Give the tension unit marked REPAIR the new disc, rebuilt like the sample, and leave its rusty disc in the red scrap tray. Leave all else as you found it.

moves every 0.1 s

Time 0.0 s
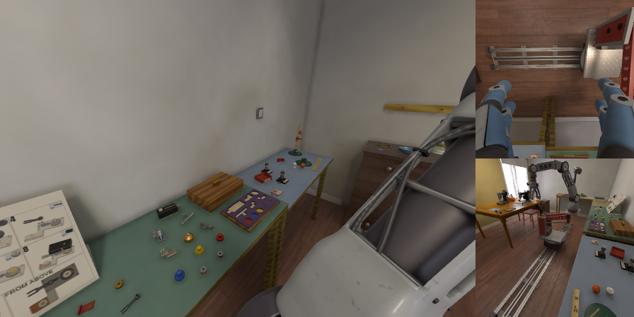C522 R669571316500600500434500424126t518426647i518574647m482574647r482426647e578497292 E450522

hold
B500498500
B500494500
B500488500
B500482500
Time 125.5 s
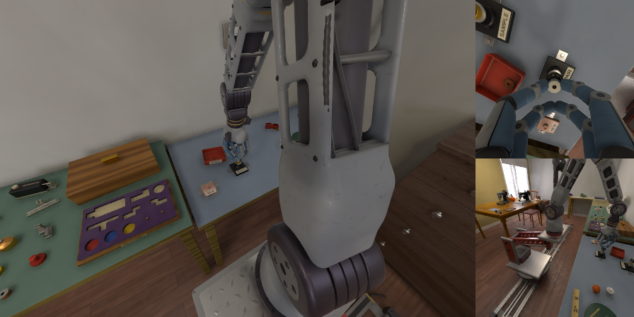C545 R498615369500600500575500434014t519485646i518515647m482506644r482494643e517478313 E469545

R495501503500538500500
R497500502500522501500
hold
R500500500500501500500
hold
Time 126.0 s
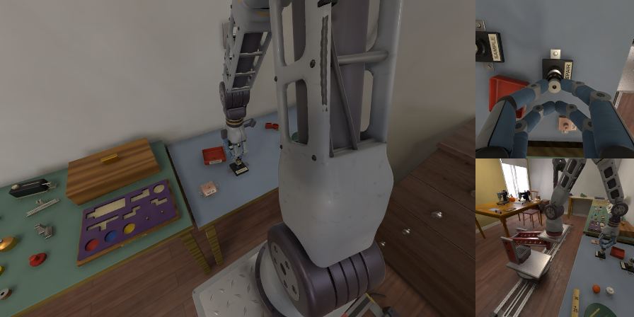C545 R497615370500600500554500416014t519485646i518515647m482506644r482494643e516478313 E469545

hold
R499500498500497500500t500509497i500487495m500494498r500505498
R499500497500492500500t500503499i500495498m500498499r500502499
R501500496500481500500t500500499i500501500m500501500r500499500
R503501495500468500500t500500499
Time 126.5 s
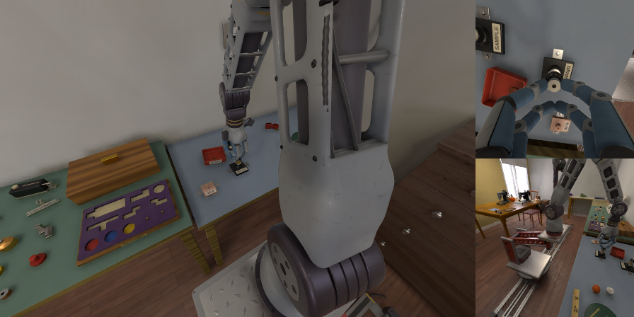C545 R498615369500600500570500428018t519483647i518516647m482507644r482493644e516478313 E469545

R506501495500455500500t500500499i500501500m500501500r500499500
R507500496500446500500i500501500m500501500r500499500
R509500498500442500500t499498500i500503500m500503500r500497500
R509500499500442500500t499495500i500504500m500508501r500492501
R509500501500442500500t499495501m500510502r500490502
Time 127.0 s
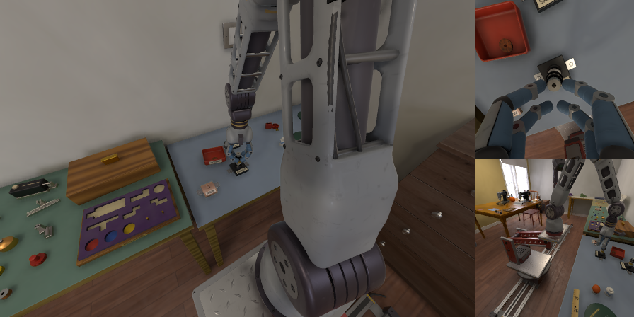C545 R502615368500600500598500522024t518479646i518520647m482512645r482488644e518477312 E469545

R508500504500442500500t500498500m500509502r500491502
R507500506500442499500t500501501r500494502
R506500507500442499500t500502500m500504501
R504500508500442500500t500501500
R503500509500442500500r500499500
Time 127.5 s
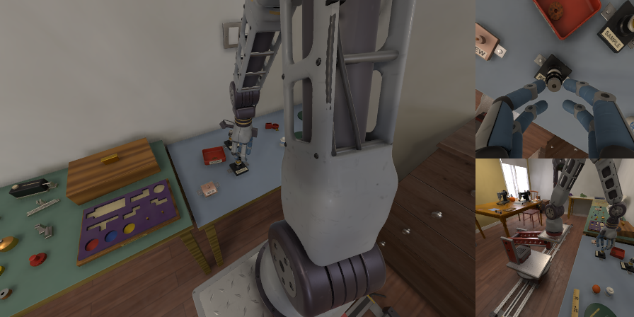C545 R505615371500600500525500597026t518480647i518521647m482520646r482480646e520478314 E469545

R501500509500442500500r500499500
R499500508500442500500
R496500508500442500500
R495500508500442500500
R494500506500442500500
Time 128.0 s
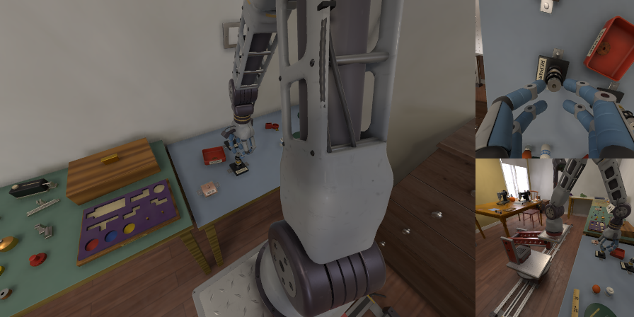C545 R504615376500600500426500567026t518479647i518521647m482520647r482480646e519479316 E469545

R492500504500442500500
R491500503500442500500
R491500501500442500500
R491500499501442500500
R492500497501442500500
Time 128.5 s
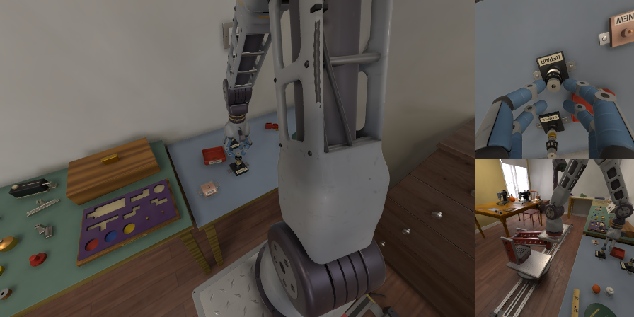C545 R499615376500600501407500464026t518479647i518521647m482520647r482480646e517480317 E469545

R493500495500442500500
R493500494500442500500
R495500493500442500500
R497500492500443499500t500502500i500497500m500498500r500501500
R499500493500451499500t500505500i500494500m500495500r500505500
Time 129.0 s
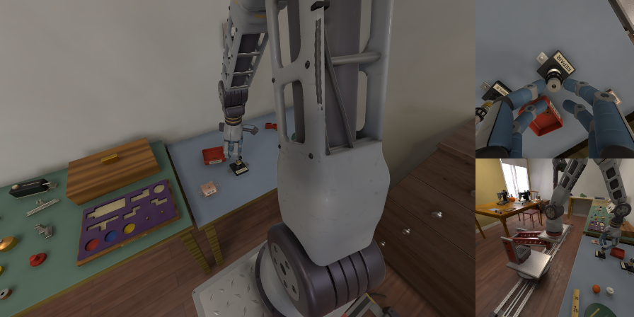C545 R496615373500600500487500401024t518480647i518520647m482520647r482480646e515479315 E469545

R500500494500462500500
R500500496500478500500t500505500i500494500m500495500r500505500
R500500499500495500500t500500499i500499500m500495500r500505500
R500500502500515500500t500504499i500495498m500497499r500503499
R500500505500531501500t500508496i500489495m500492496r500508496
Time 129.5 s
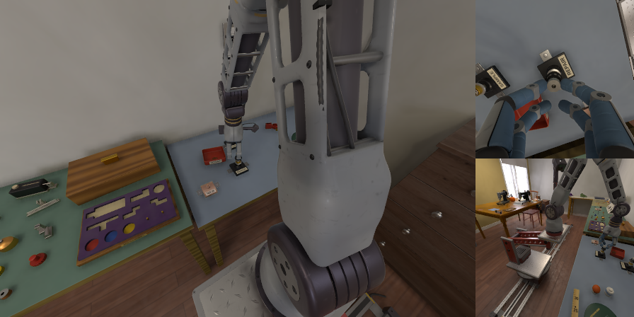C545 R496615372500600500498500400017t518483647i518516647m482513646r482487646e516479315 E469545

R501500507500545501500t500513496i500483493m500487494r500513494
R502500508500554500500t500513495i500483493r500512495
R504500508500558500500t500511496i500485494m500494498r500506498
R506500507500558500500t500512495i500484493m500494497r500506497
R507500505500558500500
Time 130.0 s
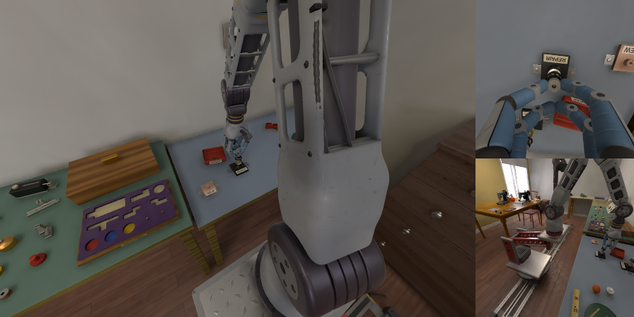C545 R499615376500600500413500450015t518484646i518515646m482506643r482494643e516480317 E469545

R508500504500559500500
R509500502500559500500
R509500500500558500500
R509500497500558500500
R508500496500559500500
